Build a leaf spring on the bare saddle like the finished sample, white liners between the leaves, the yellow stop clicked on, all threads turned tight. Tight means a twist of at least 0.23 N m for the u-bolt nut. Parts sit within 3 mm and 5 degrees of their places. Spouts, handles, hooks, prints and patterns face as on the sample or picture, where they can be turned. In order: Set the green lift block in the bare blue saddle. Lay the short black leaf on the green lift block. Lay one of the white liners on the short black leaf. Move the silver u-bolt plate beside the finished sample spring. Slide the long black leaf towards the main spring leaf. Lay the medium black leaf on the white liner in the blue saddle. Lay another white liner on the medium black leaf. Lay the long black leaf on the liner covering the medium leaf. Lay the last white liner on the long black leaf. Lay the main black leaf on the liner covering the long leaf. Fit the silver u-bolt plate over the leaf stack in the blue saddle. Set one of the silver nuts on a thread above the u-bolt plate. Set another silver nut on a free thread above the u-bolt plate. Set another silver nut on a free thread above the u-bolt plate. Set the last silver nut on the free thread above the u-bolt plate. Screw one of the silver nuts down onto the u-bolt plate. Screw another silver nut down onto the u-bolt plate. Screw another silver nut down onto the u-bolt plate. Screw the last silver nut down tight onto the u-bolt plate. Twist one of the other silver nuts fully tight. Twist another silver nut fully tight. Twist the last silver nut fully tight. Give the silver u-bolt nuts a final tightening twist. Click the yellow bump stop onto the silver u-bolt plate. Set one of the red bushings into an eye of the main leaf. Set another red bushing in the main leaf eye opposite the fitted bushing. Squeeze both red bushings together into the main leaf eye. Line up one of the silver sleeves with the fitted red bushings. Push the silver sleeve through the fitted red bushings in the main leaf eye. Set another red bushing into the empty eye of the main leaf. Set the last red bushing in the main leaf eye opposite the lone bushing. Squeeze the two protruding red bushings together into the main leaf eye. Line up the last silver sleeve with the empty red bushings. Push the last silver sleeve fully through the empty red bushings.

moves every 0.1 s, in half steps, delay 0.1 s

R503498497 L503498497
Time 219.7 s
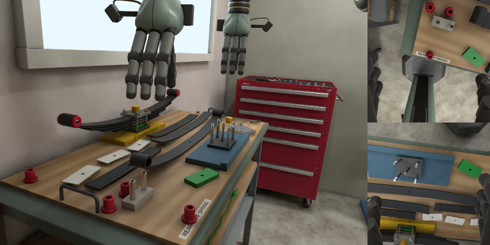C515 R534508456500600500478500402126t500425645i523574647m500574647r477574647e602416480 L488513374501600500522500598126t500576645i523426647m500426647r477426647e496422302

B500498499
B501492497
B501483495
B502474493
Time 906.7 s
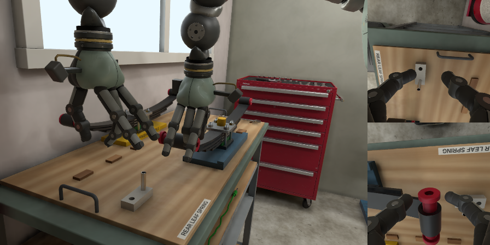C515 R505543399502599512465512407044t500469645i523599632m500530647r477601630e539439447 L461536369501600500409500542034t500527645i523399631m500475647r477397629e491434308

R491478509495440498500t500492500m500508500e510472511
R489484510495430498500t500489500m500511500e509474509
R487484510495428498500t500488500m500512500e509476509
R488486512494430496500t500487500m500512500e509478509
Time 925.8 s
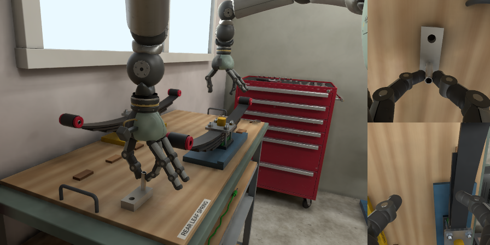C515 R537536537500600500591500458074t500453645i523602629m500545646r477603629e604439515 L478566394500600500409500541007t500513645i523405636m500489646r477410639e486452333

R500498496t500502500m500498500 L501496497i500507504
R492498484498500501500t500505500m500495500 L501482497i500507504r500501500
R482500466495500503500t500509500m500491500 L502464499500502500500
R469500448489500505500t500511500m500489500 L502450504503508501500i500506503
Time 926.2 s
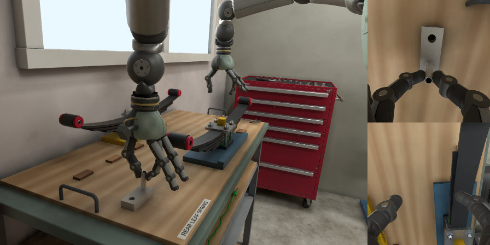C515 R536536535500600498591500458069t500456645i523602629m500542646r477603629e603440515 L478563394500600500409500542007t500513645i523414641m500489646r477412640e486449332

R461502435486502507500t500512500m500488500 L502444508508514503500i500505503r500504502
R454502424485502509500t500512500m500488500 L503454521518528505500i500505502r500506504
R449502418483500510500t500512500m500488500e472506493 L504470531524542509500e502482471
R449502418482500508500t500512500m500490500 L500480538527550510500e502490471
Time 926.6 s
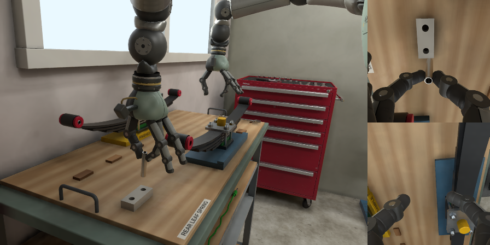C515 R526537520494599488590500457043t500468645i523602629m500529647r477603629e599441514 L479553398498600509417493556007t500513645i523420644m500489646r477415642e487444326

R448504416482500508500t500509498i500498502m500487496r500499501 L496482539529554511500i500502501r500501500e501498469
R448504416480500509500t500501500i500501500m500499500r500500499 L497486541531554510500r500499499
R446502417480500509500t500501500m500500501 L495486542531554510500
R448504416482500508500t500505499i500499501m500494499r500499500 L493486543532556512500r500502501
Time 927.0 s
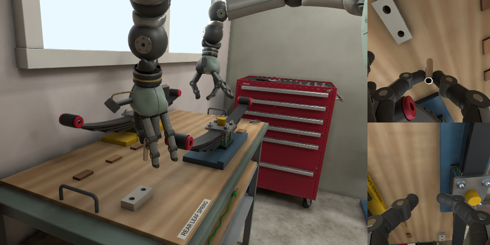C515 R514538502488596473591499458025t500476644i523603629m500519645r477602630e593444513 L478549408498595532447472580007t500513645i523422645m500489646r477417643e487444319

R448504416483500510500t500518494i500496503m500474489r500499501 L489486543530554512500
R448504418481500511500t500501501i500501499m500501501r500504497 L489488543529554511500
R448504418480500509500t500497502i500503497m500509503r500503497 L489488547531556510500
R448506418482500508500i500504496r500504497 L487490548531554510500
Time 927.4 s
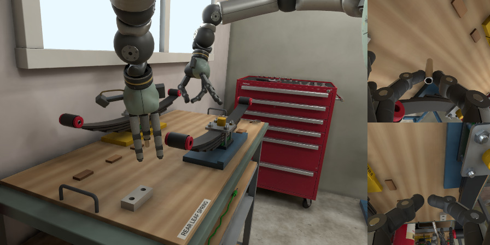C515 R502539483482590461591500458007t500484643i523599633m500509643r477600632e587450511 L476546419509585552486450585007t500513645i523423645m500489646r477419644e487448317

R448506418482500508500i500504496e463524486 L487490548529552511500
R448504418482500508500 L487490544527546510500e496518539
R448502418483500510500i500504496 L488490536522538510500
R448504416481500511500 L493492528517528508500
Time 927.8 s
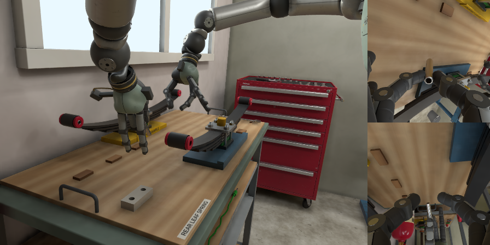C515 R490540465477583449591499458023t500479645i523599632m500520646r477601630e579455507 L472544429524574563520433572007t500513645i523423645m500489646r477419644e486452323

R452506421482500508500r500502498 L498498514510516502500
R458504429484502508500 L500496504504506500500
R466502441486502509500
R476500458490500507500i500504496 L502498499501500502500
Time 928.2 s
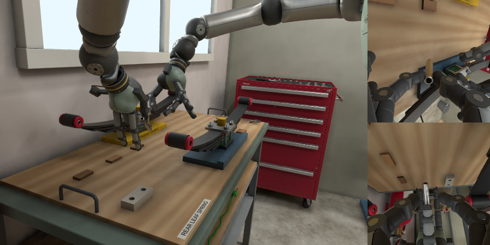C515 R479541448472574439591499458023t500479645i523599633m500520646r477601631e572463503 L472544433530571564529429565007t500513645i523423645m500489646r477419644e486453325

R486500475
R495500489498500501500
Ri500504496
hold
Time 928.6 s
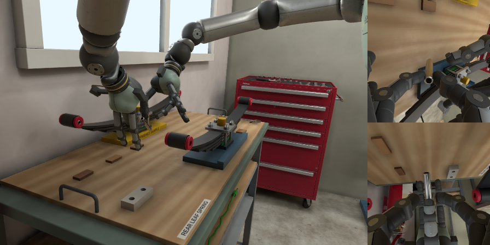C515 R476541444471571436591499458023t500479645i523599633m500520646r477601631e570464502 L472544433529571564529429564007t500513645i523423645m500489646r477419644e486453326

hold
Ri500504496
hold
R504498500
hold
R503498501i500504496
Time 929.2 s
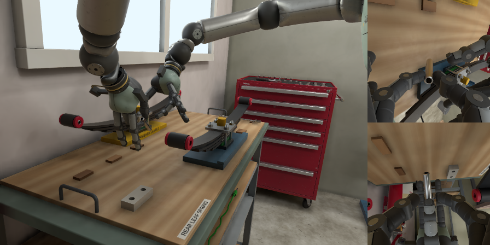C515 R476541444471571436591500458023t500479645i523598633m500520646r477601631e571464502 L472544433529571564529429564007t500513645i523423645m500489646r477419644e486453326

hold
hold
R498504490i500506494
R493508481503500501500
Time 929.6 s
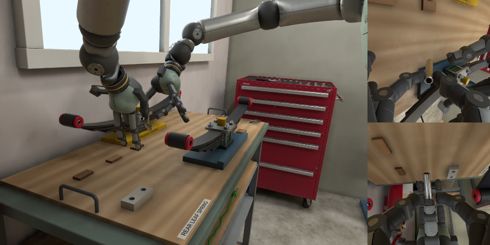C515 R476542444471571436591500458023t500479645i523598633m500520646r477601631e570465501 L472544433529571564529429564007t500513645i523423645m500489646r477419644e486453326

R489514476
R488516475502500499500i500504496
R492516477502500499500
R497512484
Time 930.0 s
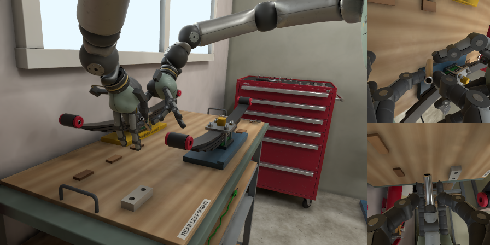C515 R473545439471572437591500458023t500479645i523599633m500520646r477601631e566467498 L472544433529571564529429564007t500513645i523423645m500489646r477419644e486453326

R499508489
R499504494
R501502497i500504496
hold
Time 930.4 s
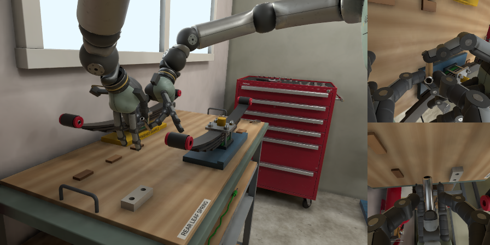C515 R472547437471572437591500458023t500479645i523598633m500520646r477601631e565468497 L472544433529571564529429564007t500513645i523423645m500489646r477419644e486453326

Rt500502500m500499500r500502498
Rt500505500m500496500
Rt500505500
Rt500505500m500496500r500502498
Rt500505500m500496500
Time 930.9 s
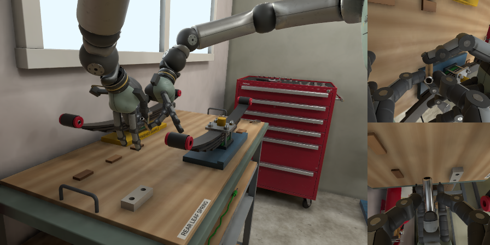C515 R472547437471572437591500458016t500483645i523598633m500517646r477601631e565468497 L472544433529571564529429564007t500513645i523423645m500489646r477419644e486453326

Rt500505500m500496500
Rt500505500m500496500
Rt500505500m500496500
Rt500502499m500497499
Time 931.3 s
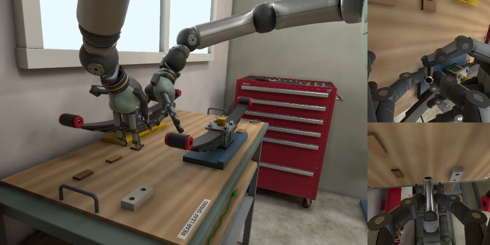C515 R472547437471572437591500458009t500487645i523598633m500514647r477600631e565468497 L472544433529571564529429564007t500513645i523423645m500489646r477419644e486453326

Rt500505497i500503498m500491496r500501499
Rt500509495i500499501m500485493r500497502
Rt500510495i500495504m500485493r500494505
Rt500510496i500493506m500485494r500494505
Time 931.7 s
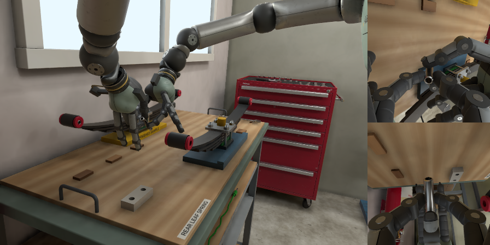C515 R472547437471572437591500458006t500488645i523599632m500512646r477598633e565468497 L472544433529571565529429564007t500513645i523423645m500489646r477419644e486453326

Ri500493505r500495503
Ri500495504r500496503
Ri500497502r500497502
Rr500495503
